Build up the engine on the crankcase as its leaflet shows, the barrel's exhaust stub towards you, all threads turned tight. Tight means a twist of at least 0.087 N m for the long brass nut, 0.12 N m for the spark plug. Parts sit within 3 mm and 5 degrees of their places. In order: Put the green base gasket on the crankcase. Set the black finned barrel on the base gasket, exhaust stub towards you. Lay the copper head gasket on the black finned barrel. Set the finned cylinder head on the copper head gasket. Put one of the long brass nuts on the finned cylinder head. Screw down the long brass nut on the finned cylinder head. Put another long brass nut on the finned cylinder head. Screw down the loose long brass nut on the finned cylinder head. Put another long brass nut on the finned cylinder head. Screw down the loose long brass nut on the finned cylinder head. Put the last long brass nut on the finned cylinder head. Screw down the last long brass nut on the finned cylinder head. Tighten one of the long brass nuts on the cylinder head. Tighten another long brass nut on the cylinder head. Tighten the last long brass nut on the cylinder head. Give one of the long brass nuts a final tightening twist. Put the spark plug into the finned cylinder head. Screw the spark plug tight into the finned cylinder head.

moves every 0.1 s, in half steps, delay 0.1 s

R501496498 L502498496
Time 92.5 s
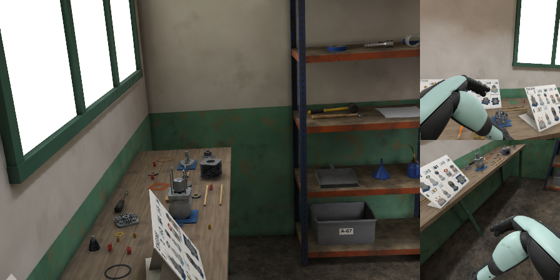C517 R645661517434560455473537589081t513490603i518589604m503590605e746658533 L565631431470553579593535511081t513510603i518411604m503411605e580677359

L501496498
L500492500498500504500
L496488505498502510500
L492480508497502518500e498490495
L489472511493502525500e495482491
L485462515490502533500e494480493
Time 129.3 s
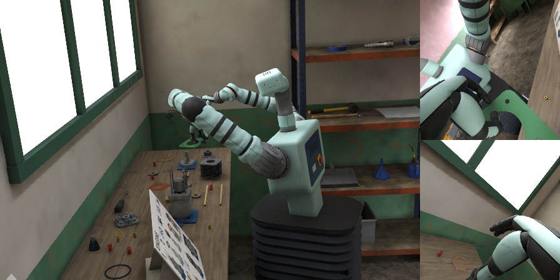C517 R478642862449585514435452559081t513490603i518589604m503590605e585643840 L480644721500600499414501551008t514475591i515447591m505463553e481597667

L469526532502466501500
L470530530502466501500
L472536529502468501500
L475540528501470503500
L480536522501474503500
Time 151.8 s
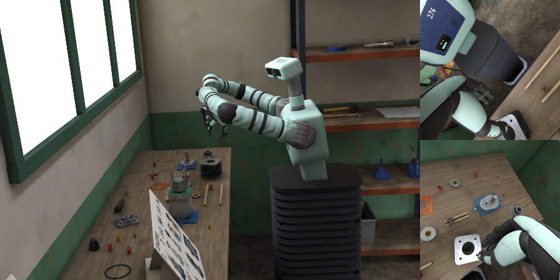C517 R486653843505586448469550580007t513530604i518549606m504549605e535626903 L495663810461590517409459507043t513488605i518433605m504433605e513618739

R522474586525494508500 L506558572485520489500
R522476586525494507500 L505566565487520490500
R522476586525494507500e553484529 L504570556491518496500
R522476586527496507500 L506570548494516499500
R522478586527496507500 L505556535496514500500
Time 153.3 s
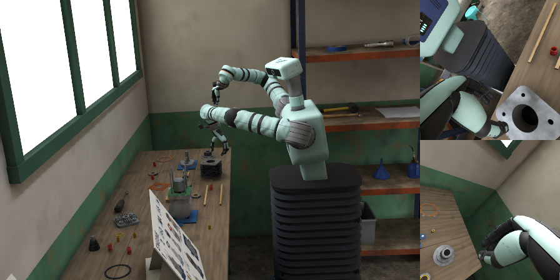C517 R498641901492600503454494589007t513530604i518549606m504549605e571617921 L497691836472595512412469536043t513489605i518433605m504433605e520633777

hold
R502496496
R502494494
R503494493
R502496494
hold
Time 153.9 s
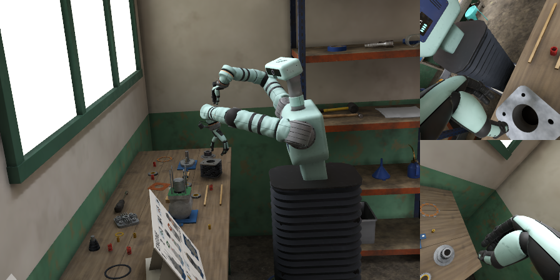C517 R498641900492600503455494589007t513530604i518549606m504549605e571617921 L497690836472595512412469536043t513489605i518433605m504433605e520633778

hold
L500508489
L499520482
L497532477
L495538476e486530483
L498534484499500502500e491530490
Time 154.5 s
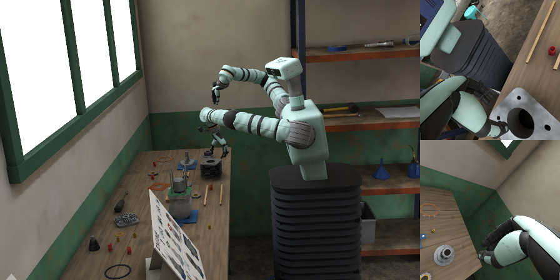C517 R498641900492600503454494589007t513530604i518549606m504549605e571617921 L496695834471595512412469536043t513489605i518433605m504433605e518636774

L501528492
L503526497
L503526497
L503520497
L503514497
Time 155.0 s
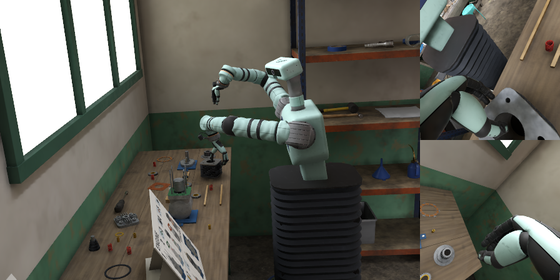C517 R498641900492600503455494589007t513530604i518549606m504549605e571617921 L495704832471595511412469537043t513489605i518433605m504433605e517642773

hold
L502498496
Lt500497500i499503500m500503500
Lt500495500i499505500m500505500
Li500505500m500505500
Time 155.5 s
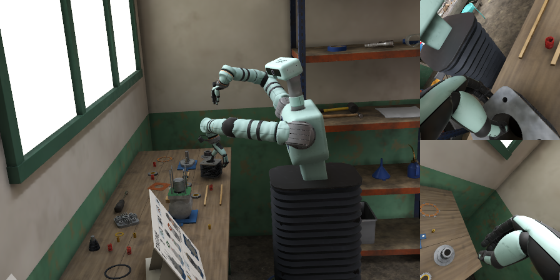C517 R498641900492600503455494589007t513530604i518549606m504549605e571617921 L495707832471595512412469537041t513488605i518434606m504434605e517643773

Lt500495500i500505500m500505500
Lt500496500i500506500m500505500
Lt500496500i500506500m500505500
Lt500496500i500506500m500505500
Lt500496500i500501500m500501500
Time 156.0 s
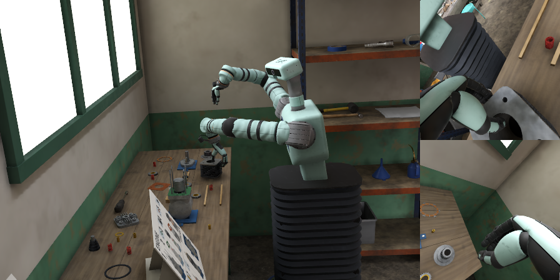C517 R498641900492600503455494589007t513530604i518549606m504549605e571617921 L495707832471595512412469537027t513481605i518442606m504442606e517643773

Lt500495500
L501498498t500495500
Lt500499499i500504499m500502499
Lt501487496i500513497m500507498
Lt502474490i499521493m500511496
Lt504465483i499526489m500514494
Lm500513495
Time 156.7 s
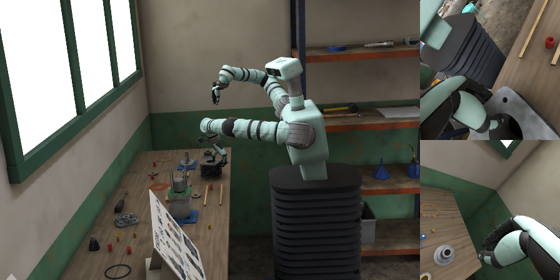C517 R498641900492600503455494589007t513530604i518549606m504549605e571617921 L495707832471595511412469537021t513477604i518444606m504443605e517643773

hold
Lm501513495
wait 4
L503496499
hold
hold
L503492499
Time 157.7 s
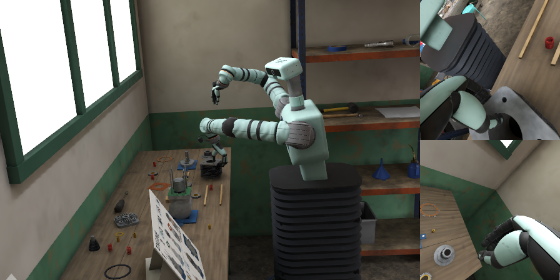C517 R498641900492600503455494589007t513530604i518549606m504549605e571617921 L495707832472595511412469537019t512476604i515444605m504444605e517643773

L503488499
L503476497
L506462492502502501500
L514448478501506503500
L523430462501510503500
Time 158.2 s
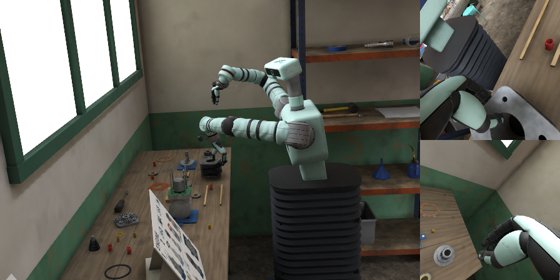C517 R498641900492600502455494589007t513530604i518549606m504549605e571617921 L495704832473596511412470538020t514476604i515444605m504444605e516641772

L529426447503516503500t502466483i502526489
L533432434503520503500
L532438425501522503500
L529442421499524502500
L526444418499524502500i499525490
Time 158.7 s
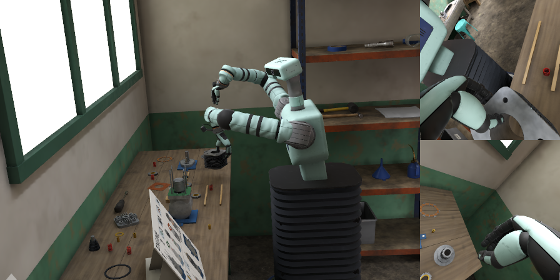C517 R498641900492600503454494589007t513530604i518549606m504549605e571617921 L502689817474595516420469551020t513476604i518444605m504443605e512628754

L523446416502522501500
L518448412502522501500
L514450410501524503500
L509450408501524503500
L504450408501522503500
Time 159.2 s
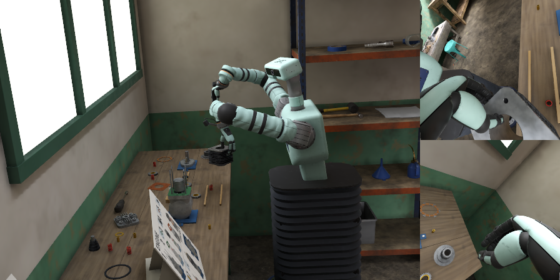C517 R498641900492600502454494589007t513530604i518549606m504549605e571617921 L507678794479595522433470568020t513476604i519444606m504443605e513617732

L503452408501522503500
L498452408501524503500
L494452408502524501500
L492454407502522501500
L487456408501522503500
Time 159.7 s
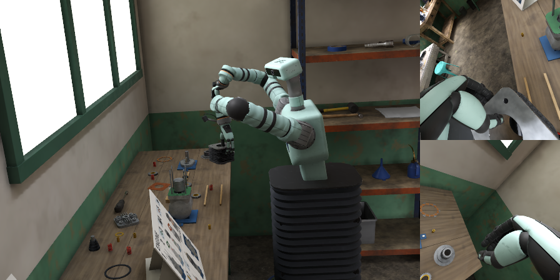C517 R498641900492600503454494589007t513530604i518549606m504549605e571617921 L506667769484595526450470581020t512476604i519444606m504443605e524608710

L485456409501524503500
L481458412501524503500
L476458414501522503500
L472458414501522503500
L469458415503524503500
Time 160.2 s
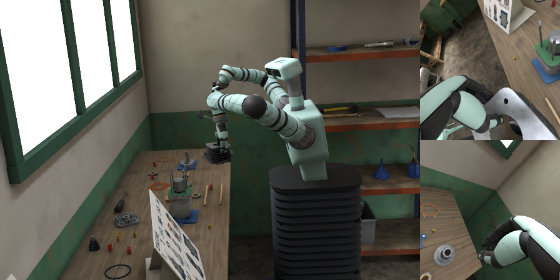C517 R498641900492600503454494589007t513530604i518549606m504549605e571617921 L501659744491595528468470590020t512476604i519444606m504443605e538603693

L466458418504524502500
L462458421502524501500
L457458423501524503500
L453460426503524503500t505466483
L458462436503522503500
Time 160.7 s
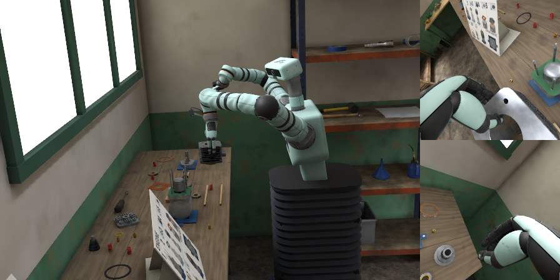C517 R498641899492600503454494589007t513530604i518549606m504549605e571617921 L490651721498595530489470595020t512476604i519444606m504443605e548602685

L466466448501518503500
L476470466501512503500
L484476480503508503500
L495480491
hold
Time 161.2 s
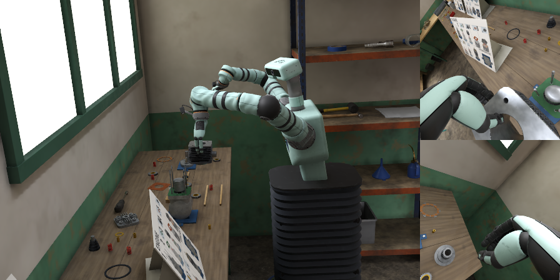C517 R498641899492600503454494589007t513530604i518549606m504549605e571617921 L481646709502595530504470595020t513476604i519444606m504443605e549602685

L504486502502500501500
hold
hold
L495488502504500500500
L481488503507500499500
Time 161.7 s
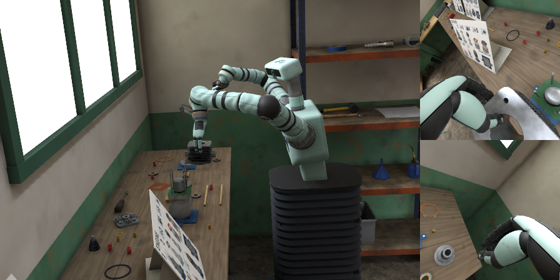C517 R498641899492600503455494589007t513530604i518549606m504549605e571617921 L480646708501596530504470595020t513476604i519444606m504443605e549602685

L463488504
L446490503506498501500
L437492506507498499500
L435492505507498499500
L444494504506498501500
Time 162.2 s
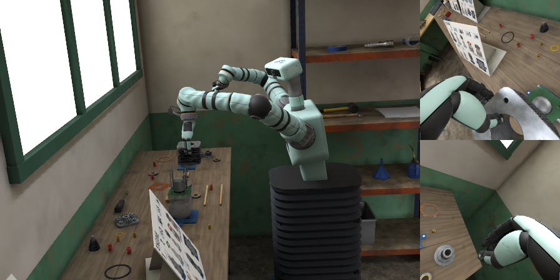C517 R498641899492600503454494589007t513530604i518549606m504549605e571617921 L467646709503594533503467594020t513476604i519444606m504443605e538603693

L455496503506498501500
L475498502
L493502501
L503504499t504466483i497526488
L507504499
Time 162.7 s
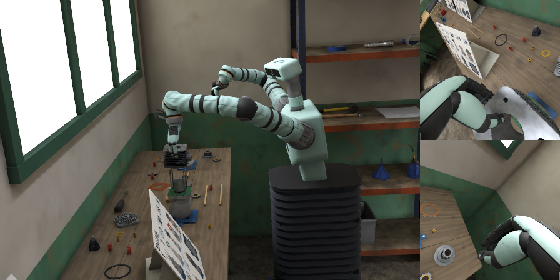C517 R498641900492600503455494589007t513530604i518549606m504549605e572617921 L456649710504594535501465594020t514476604i519444606m504443605e529606701

L506504501
L504502500
L504498500
L506500501
L506502501
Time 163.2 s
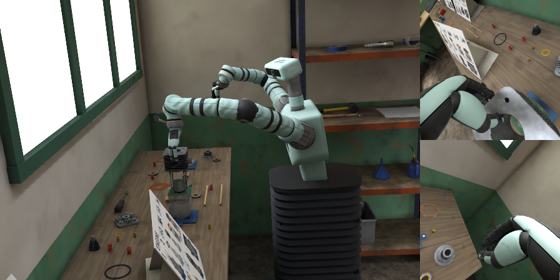C517 R498641900492600503455494589007t513530604i518549606m504549605e572617921 L456653710503594535502465594020t514477604i521445606m504444605e529608700

L504504500504500500500
hold
Li496524489m500512496
hold
hold
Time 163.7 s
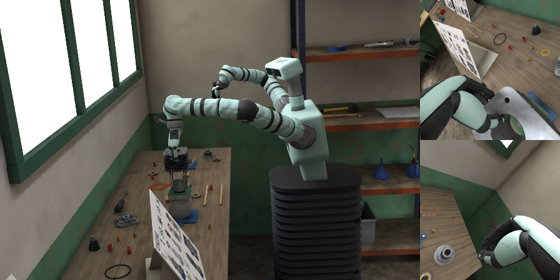C517 R498641900492600503454494589007t513530604i518549606m504549605e571617921 L456653710503594535502465594020t515477604i520445605m504444604e529608700

L506498502
L506492502
L506486502
L506478501
L506476501
